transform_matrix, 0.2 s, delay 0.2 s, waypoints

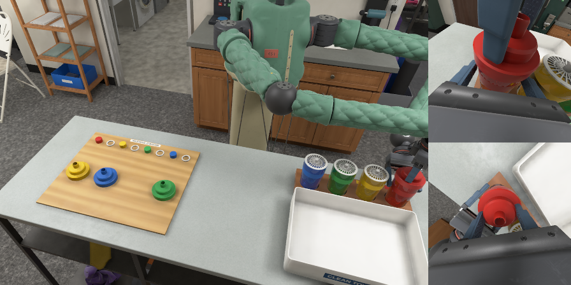R 860 275 188, 2 -3 -100, 60 -80 4, 65. L 858 275 116, 85 -39 -34, -42 -91 0, 92. Base. Camera 1441 -554 987, -73 14 -67, 18 98 1
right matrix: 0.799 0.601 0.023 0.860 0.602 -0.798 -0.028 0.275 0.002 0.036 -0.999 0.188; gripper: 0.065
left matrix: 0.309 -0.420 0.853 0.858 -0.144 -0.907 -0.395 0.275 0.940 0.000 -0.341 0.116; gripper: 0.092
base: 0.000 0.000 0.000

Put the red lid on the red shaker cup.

right matrix: 0.798 0.603 0.000 0.860 0.603 -0.798 -0.004 0.274 -0.002 0.004 -1.000 0.194; gripper: 0.055
left matrix: 0.308 -0.423 0.852 0.859 -0.144 -0.906 -0.397 0.276 0.940 0.000 -0.340 0.115
